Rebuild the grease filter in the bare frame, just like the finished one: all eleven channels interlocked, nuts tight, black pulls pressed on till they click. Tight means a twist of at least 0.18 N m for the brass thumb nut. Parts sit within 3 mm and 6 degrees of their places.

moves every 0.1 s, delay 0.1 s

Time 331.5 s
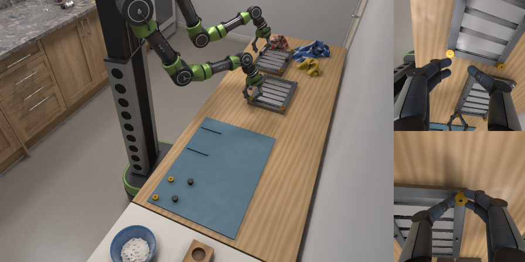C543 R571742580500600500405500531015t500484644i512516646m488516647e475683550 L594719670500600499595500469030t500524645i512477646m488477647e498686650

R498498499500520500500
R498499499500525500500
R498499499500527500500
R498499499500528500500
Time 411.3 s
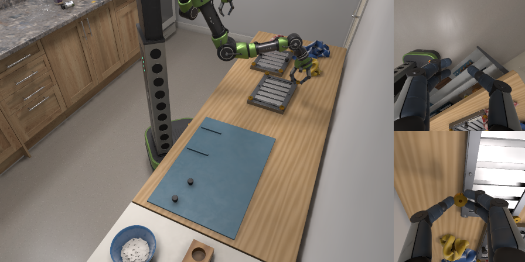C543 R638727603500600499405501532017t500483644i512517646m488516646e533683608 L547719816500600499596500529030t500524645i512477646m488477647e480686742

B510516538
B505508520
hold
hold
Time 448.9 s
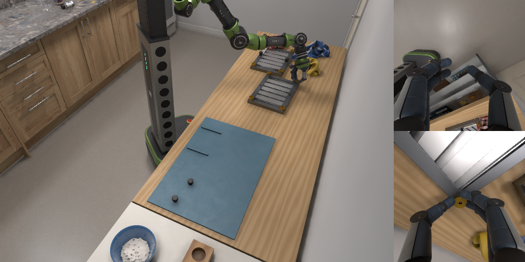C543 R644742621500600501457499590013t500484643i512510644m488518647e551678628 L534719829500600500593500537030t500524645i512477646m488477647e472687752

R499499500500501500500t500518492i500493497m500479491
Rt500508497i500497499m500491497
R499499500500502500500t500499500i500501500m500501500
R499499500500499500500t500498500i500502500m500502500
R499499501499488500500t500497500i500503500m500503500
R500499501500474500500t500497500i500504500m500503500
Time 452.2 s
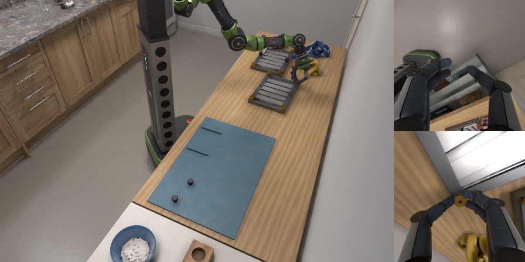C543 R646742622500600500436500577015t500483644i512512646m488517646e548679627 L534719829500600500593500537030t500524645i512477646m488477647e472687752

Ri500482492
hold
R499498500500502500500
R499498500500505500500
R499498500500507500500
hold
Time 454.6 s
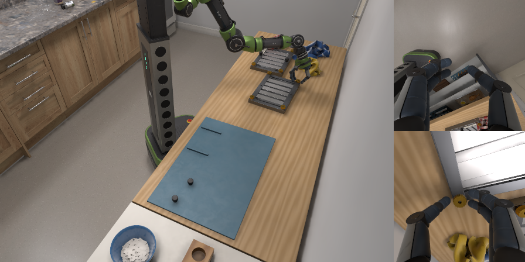C543 R646742622500600500422500562032t500475645i512524647m488524647e546681626 L534719829500600500593500537030t500524645i512477646m488477647e472687752

hold
hold
hold
R499500501
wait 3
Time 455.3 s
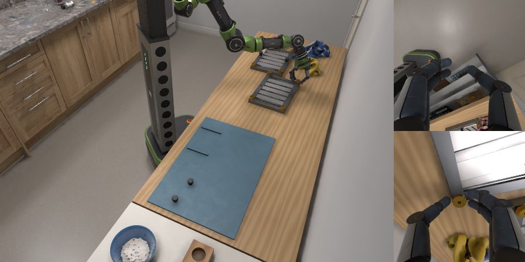C543 R646742622500600500422500562032t500475645i512524646m488524647e546681627 L534719829500600500593500537030t500524645i512477646m488477647e472687752

hold
R501499501
R502499502t500504500i500496500m500494499
Rt500505500i500495500
R501499501t500505500m500494499
Rt500505500i500495500m500495500
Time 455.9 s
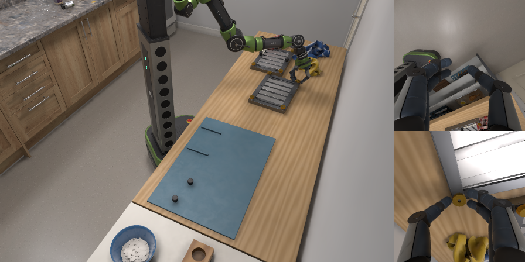C543 R646742623500600500422500562026t500478646i512521646m488520647e546680627 L534719829500600500593500537030t500524645i512477646m488477647e472687752

Rt500501500i500495500m500496500
Rm500496500
Rt500499500i500501500m500498500
Rt500511496i500493498m500494498
Rt500521491i500486494m500487494
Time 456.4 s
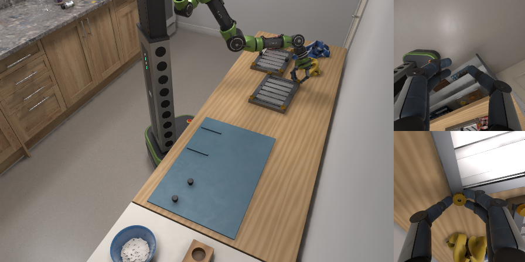C543 R647742623500600500422500562020t500479646i512517647m488516647e547680627 L534719829500600500593500537030t500524645i512477646m488477647e472687752

Rt500528486i500480491m500481491
R499499499500502500500t500526488
R499498500500511500500t500524488
R499498500500521500500
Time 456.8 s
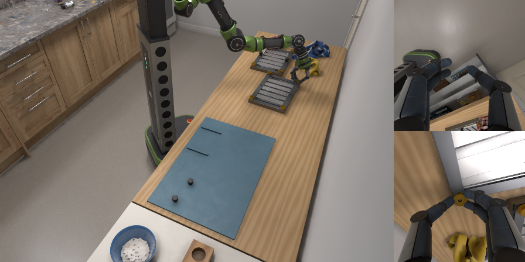C543 R647742623500600500422500562015t500483644i512516646m488514646e547680627 L534719829500600500593500537030t500524645i512477646m488477647e472687752

R499498500500521500500
hold
hold
hold
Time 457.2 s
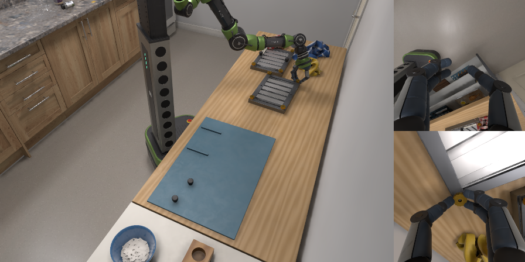C543 R647742623499600500434500575015t500483644i512516646m488514646e549679628 L534719829500600500593500537030t500524645i512477646m488477647e472687752

R499499500500500500500
hold
hold
hold
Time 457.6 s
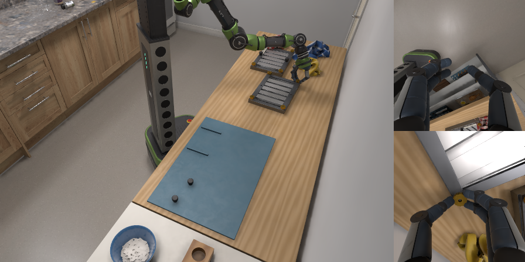C543 R647742623499600500435500576015t500483644i512516646m488514646e550678628 L534719829500600500593500537030t500524645i512477646m488477647e472687752

hold
Rt500519492i500485494m500485494
Rt500508497i500494498m500494498
Rt500499500i500501500m500501500
Rt500498500i500502500m500502500
Rt500497500i500503500m500503500
Rt500497500i500503500m500504500
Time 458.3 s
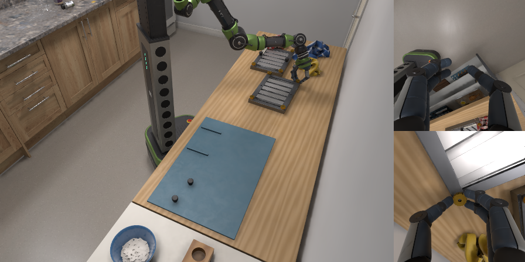C543 R647742623499600500435500576019t500480645i512518646m488516646e550678628 L534719829500600500593500537030t500524645i512477646m488477647e472687752

Rt500495500i500505500m500506500
Rm500506500
hold
hold
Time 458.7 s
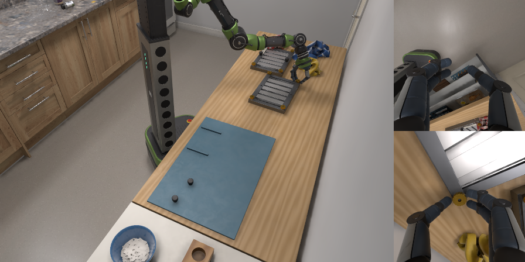C543 R647742623499600500435500576029t500476645i512522646m488522646e550678628 L534719829500600500593500537030t500524645i512477646m488477647e472687752

hold
Rt500500501
hold
R499498499
R499497499
R499494499
R498489499
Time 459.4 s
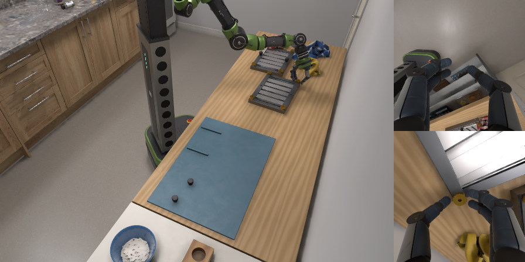C543 R647742623499600500435500576032t500475646i512523646m488524646e550678628 L534719829500600500593500537030t500524645i512477646m488477647e472687752

R496482496500501500500
R492477491500503500500i500501501
R484474480500506500500
R475474468500510500500i500501500m500501500
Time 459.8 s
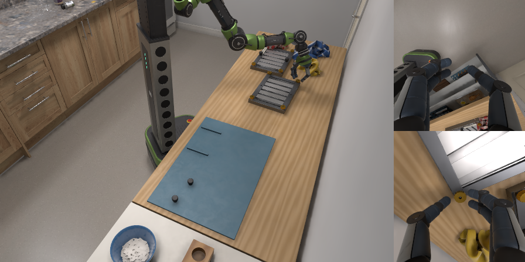C543 R646737621500600500436500577032t500475646i512524647m488524646e549679627 L534719829500600500593500537030t500524645i512477646m488477647e472687752

R465477455500514500500
R458481446500517500500
R453486440500519500500
R451490438500520500500
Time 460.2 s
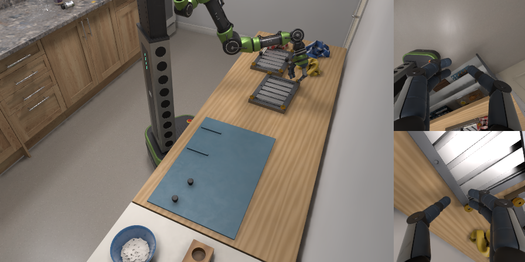C543 R636730608500600500448500586033t500475646i512524646m488525646e541683624 L534719829500600500593500537030t500524645i512477646m488477647e472687752

R450494437500520501500
R450497437500520501500
R449498436500520501500
R449499436499520500500
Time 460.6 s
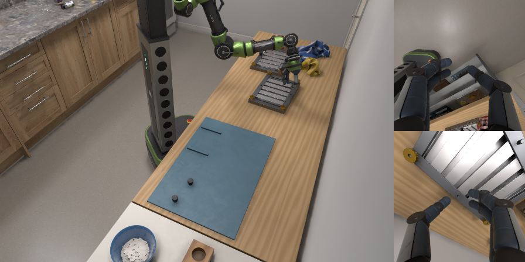C543 R621728588500600501468499595033t500475646i512525646m488525646e532687619 L534719829500600500593500537030t500524645i512477646m488477647e472686752

R449499436499521500500
R449500436499521500500
R449500436500521501500
R450500436500520501500
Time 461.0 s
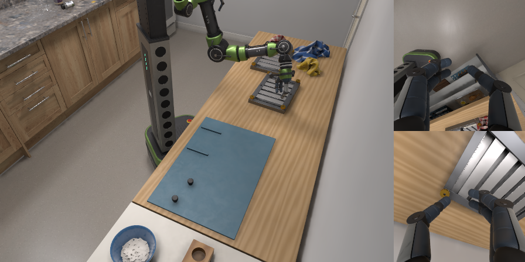C543 R605728568500600500489500599033t500475646i512525646m488525646e524689615 L534719829500600500593500537030t500524645i512477646m488477647e472686752

R450500436500520501500
R450499436499520500500
R449499436499521500500
R449499437499521500500
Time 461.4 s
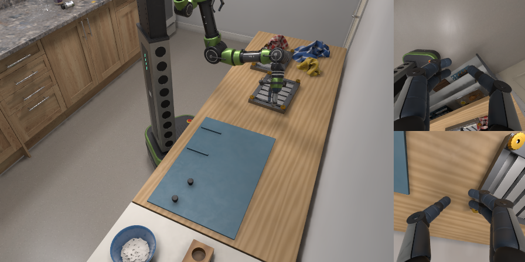C543 R590728549500600501511499599033t500475646i512525646m488525646e520690611 L534719829500600500593500537030t500524645i512477646m488477647e472686752

R449500437499521501500
R450500436499520501500
R450500436499520501500
R450499436499520500500
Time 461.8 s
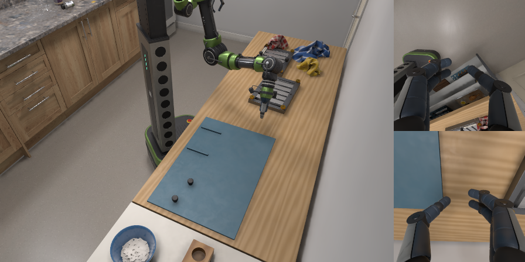C543 R575728529500600501533499595033t500475646i512525646m488525646e519689605 L534719829500600500593500537030t500524645i512477646m488477647e472686752

R449499436500521500500
R449499436500521500500
R449498436500521500500
R449498437499520500500
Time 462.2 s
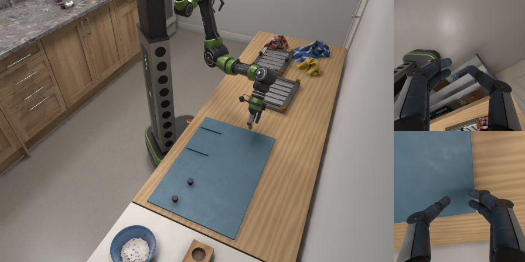C543 R560728509500600501553499585033t500475646i512525646m488525646e520686595 L534719829500600500593500537030t500524645i512477646m488477647e472686753

R449497437499520500500
R450497437499520501500
R453496441499519501500
R458496448499517501500
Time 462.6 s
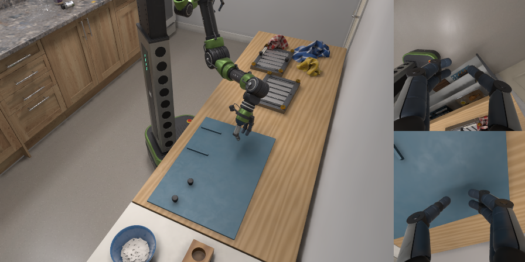C543 R544728489500600501570499572033t500475646i512525646m488525646e520680581 L534719829500600500593500537030t500524645i512477646m488477647e473686753

R466497460499513500500
R476497472499509500500
R485498484
R492498492500503500500
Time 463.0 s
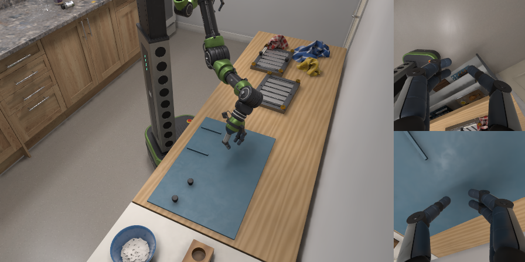C543 R535727476500600500579500561033t500475646i512525646m488525646e519673569 L534719829500600500593500537030t500524645i512477646m488477647e473686753

hold
hold
hold
hold
B498497497
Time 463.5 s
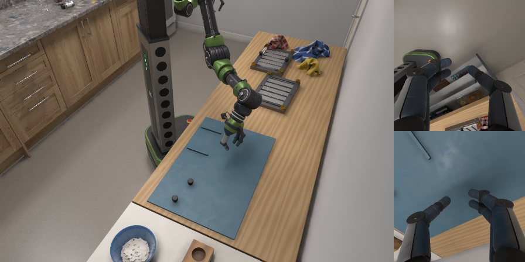C543 R533727475500600501580500560033t500475646i512525646m488525646e519672567 L534719829500600500593500537030t500524645i512477646m488477647e473686753

B489490486
B477479471
B467470458
B463465453
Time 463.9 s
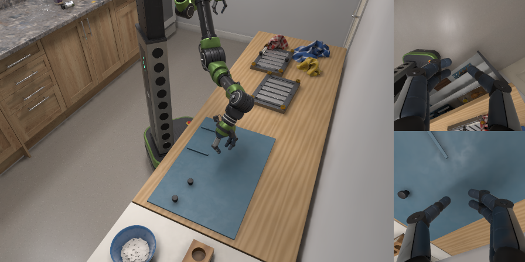C543 R520725466500600499583501555033t500475646i512525646m488525646e513672559 L540720819500600499595500532030t500524645i512477646m488477647e474686746

B464467455
B472474465
B485485480
R504492510
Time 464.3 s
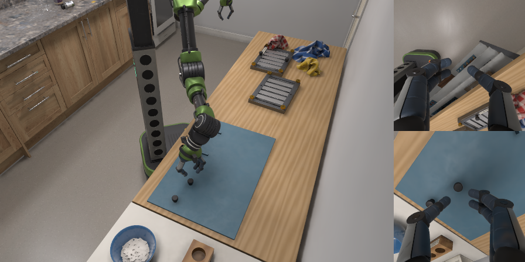C543 R487729439501600502589499545033t500475646i512525646m488525646e491672535 L548717787501600501598499521030t500524645i512477646m488477647e476686726

hold
hold
hold
hold
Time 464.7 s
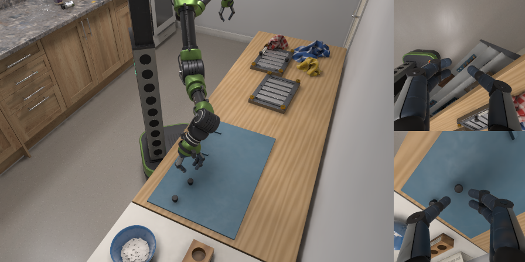C543 R488726443500600500589500545033t500475646i512525646m488525646e489672535 L550720791500600499598500521030t500524645i512477646m488477647e476686725

hold
hold
hold
hold
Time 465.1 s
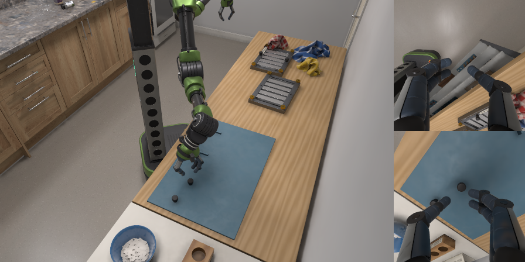C543 R487727440500600501589499545033t500475646i512525646m488525646e489672534 L549718788501600500598500520030t500524645i512477646m488477647e476686724

hold
hold
hold
hold
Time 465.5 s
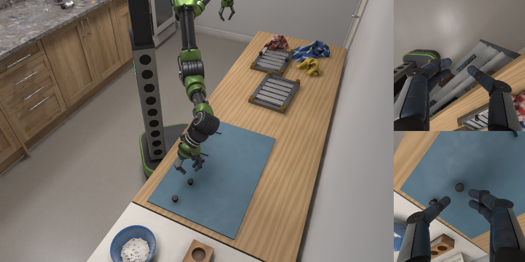C543 R488727441500600500589500545033t500475646i512525646m488525646e490672534 L550719789500600500598500521030t500524645i512477646m488477647e476686725

R499500500
R500504501
R500509501
R500516500
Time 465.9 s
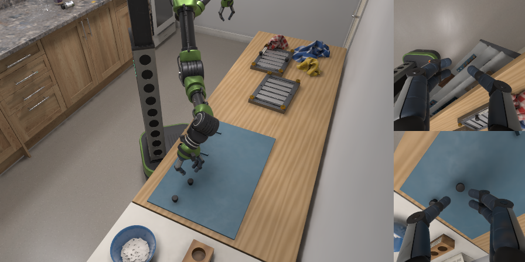C543 R488728441500600500589500545033t500475646i512525646m488525646e489672534 L549719789500600500598500521030t500524645i512477646m488477647e476686725

R499521499
R499522498499499500500
R499519499
R499513500
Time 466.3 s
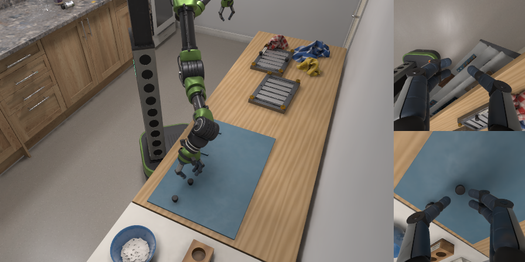C543 R488734440500600500589500545033t500475646i512525646m488525646e490671533 L549719789500600500598500521030t500524645i512477646m488477647e476686725

hold
hold
hold
hold
R499502501
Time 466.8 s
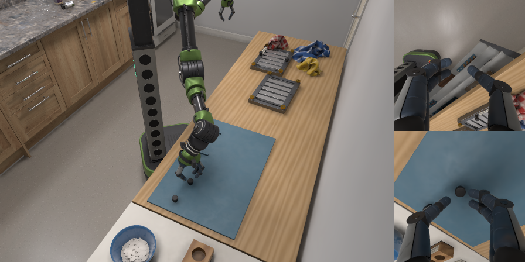C543 R488736440500600500589500545033t500475646i512525646m488525646e490671533 L550719789500600500598500521030t500524645i512477646m488477647e476686725

R499506501
R499511502
R499515502
R498517502
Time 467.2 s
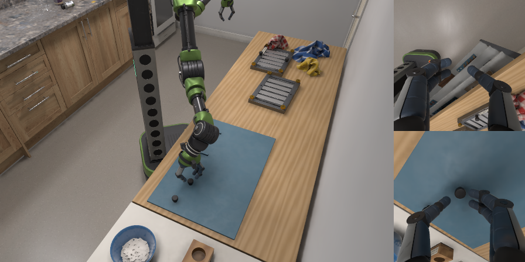C543 R488739440500600500589500545033t500475646i512525646m488525646e490671533 L550719789500600500598500521030t500524645i512477646m488477647e476686725

R498517502
R498515502
R499511501
hold
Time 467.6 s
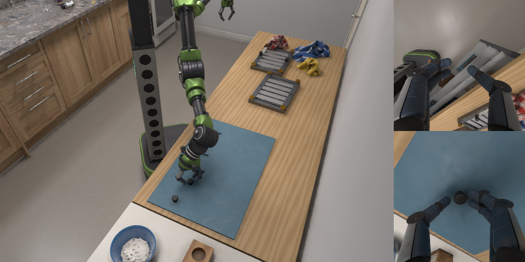C543 R488744441500600500589500545033t500475646i512525646m488525646e490671532 L550719789500600500598500521030t500524645i512477646m488477647e476686725

hold
hold
Rt500505499i500496500m500497500
Ri500495500m500496500
Rt500505500
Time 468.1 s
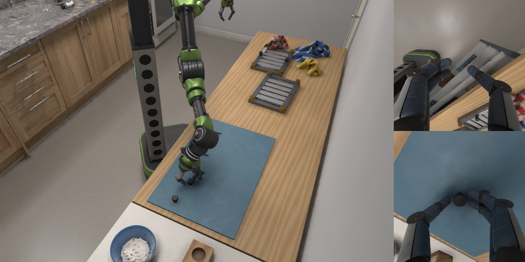C543 R488745441500600500589500546032t500476646i512524646m488524646e490670532 L550719789500600500598500521030t500524645i512477646m488477647e476686725

Rt500504500i500495500m500496500
Rt500504500i500495500m500496500
Rt500505500i500495500m500496500
Ri500495500m500496500
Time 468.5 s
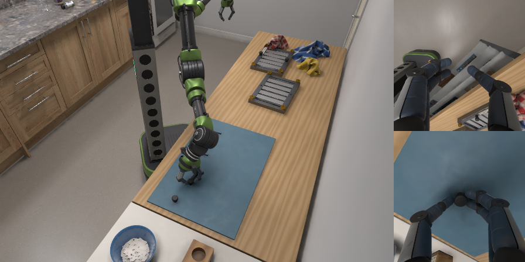C543 R488745441500600500589500545020t500481645i512518646m488520646e490670532 L550719789500600500598500521030t500524645i512477646m488477647e476686725

Rt500502499i500498499m500499499
Rt500508497i500494498m500495498
Rt500514494i500490496m500490497
Rt500515493i500488495m500488496
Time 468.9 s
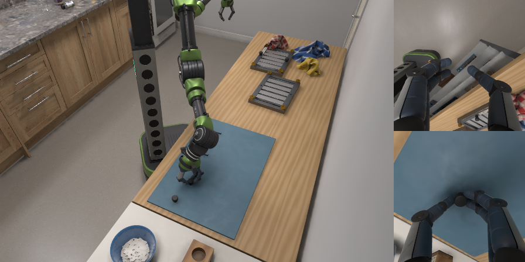C543 R488745441500600500589500545017t500483645i512516647m488518646e490670532 L550719789500600500598500521030t500524645i512477646m488477647e476686725

Ri500487495m500487496
hold
Rt500513495
hold
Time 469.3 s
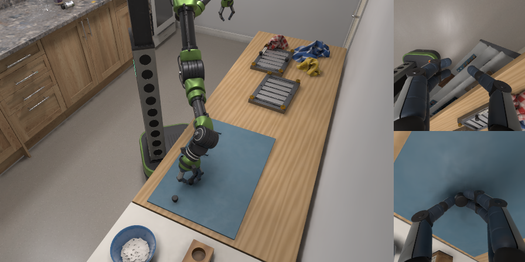C543 R488745441500600500589500545015t500485644i512516646m488518646e490670532 L550719789500600500598500521030t500524645i512477646m488477647e476686725

hold
R499498500
R499496500
R499490501
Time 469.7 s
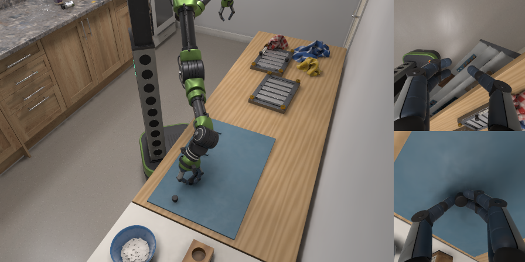C543 R488745441500600500589500545015t500485644i512516646m488518646e490670532 L550719789500600500598500521030t500524645i512477646m488477647e476686725

R500483503
R504476510500498500500
R509471519501496500500
R517470532501493500500
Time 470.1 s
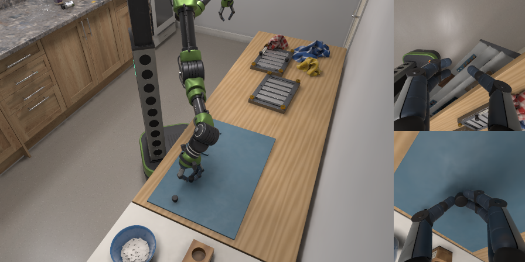C543 R489740442500600500589500546015t500484644i512516646m488518646e490672534 L550719789500600500598500521030t500524645i512477646m488477647e476686725

R525471545500490500500
R532475556500487500500
R537479564500485499500
R539484568501484499500
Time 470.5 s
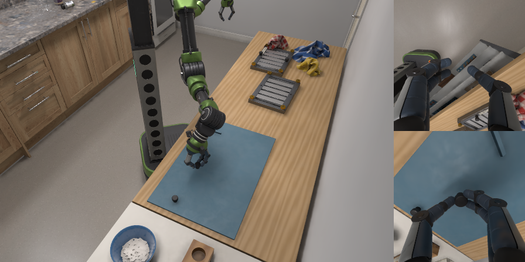C543 R497732455500600499583501555015t500484644i512516646m488518646e491680547 L550719789500600500598500521030t500524645i512477646m488477647e476686725

R540489569501484499500
R540493570501484500500
R541496570501484500500
R541498570501484500500
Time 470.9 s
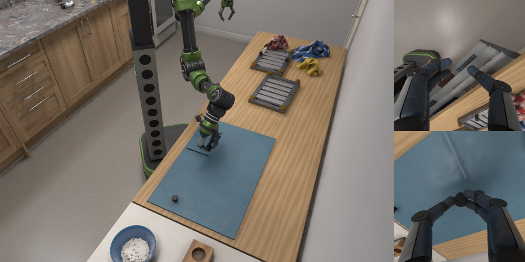C543 R509728476500600499573500569015t500484644i512516646m488518646e491688565 L549719789500600500598500521030t500524645i512477646m488477647e476686725

R541499570501484500500
R541500570501484500500
R541500570501484499500
R541500570501484499500
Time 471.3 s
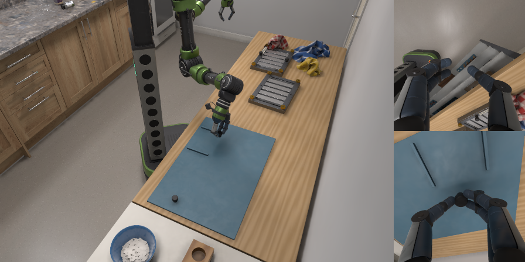C543 R522728498499600500560501580015t500484644i512516646m488518646e488692581 L549719789500600500598500521030t500524645i512477646m488477647e476686725

R541500570501484499500
R541500570501484499500
R541500570501484500500
R541500569501484500500
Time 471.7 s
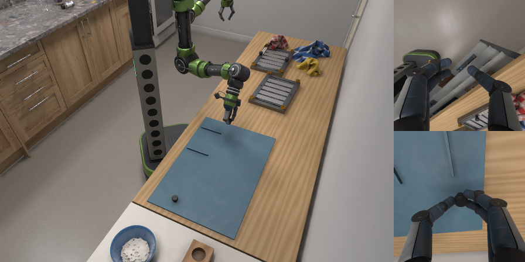C543 R535727519500600500546500589015t500484644i512516646m488518646e482693591 L549719789500600500598500521030t500524645i512477646m488477647e476686725

R541500569501484500500
R542501569501483499500
R542501570501483499500
R542501570501484499500
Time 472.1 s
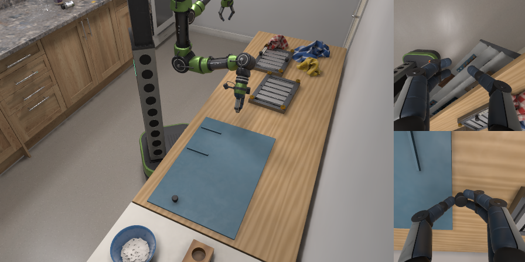C543 R548727541500600499529501596015t500484644i512516646m488518646e478693594 L549719789500600500598500521030t500524645i512477646m488477647e476686725

R542500570501484499500
R542500570501484499500
R542500570501484499500
R542500570501484500500
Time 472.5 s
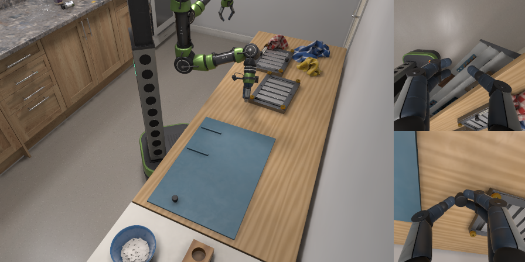C543 R561727562500600499513501599015t500484644i512516646m488518646e480693593 L549719789500600500598500521030t500524645i512477646m488477647e476686725

R542501570501484500500
R542502570501484500500
R542503570501483500500t500512496m500487495
R542505570501484500500
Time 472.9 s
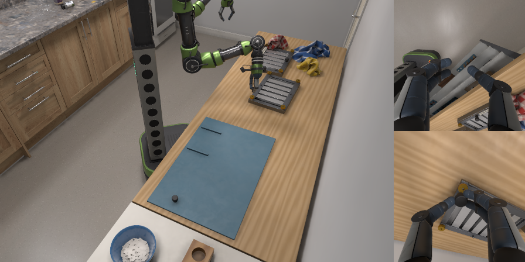C543 R574728584500600499496501600015t500484644i512516646m488518646e488692593 L549719789500600500598500521030t500524645i512477646m488477647e476686725

R541506569501484499500
R538507564501485499500
R534507557501487499500
R526506544501490500500
